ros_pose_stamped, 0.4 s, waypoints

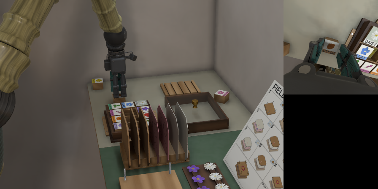R 728 -11 58, -1 0 -100, -56 -83 1, 51. Base. Camera -394 -1237 832, 64 63 -43, 69 -73 -4
pose: {position: {x: 0.7277, y: -0.0108, z: 0.0582}, orientation: {x: 0.957, y: -0.292, z: -0.004, w: 0.002}}
gripper: {position: 0.0507}
base: {forward: 0.0000, left: 0.0000, turn_left: 0.000}

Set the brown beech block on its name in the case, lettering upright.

pose: {position: {x: 0.7283, y: -0.0102, z: 0.0461}, orientation: {x: 0.957, y: -0.292, z: -0.004, w: 0.002}}
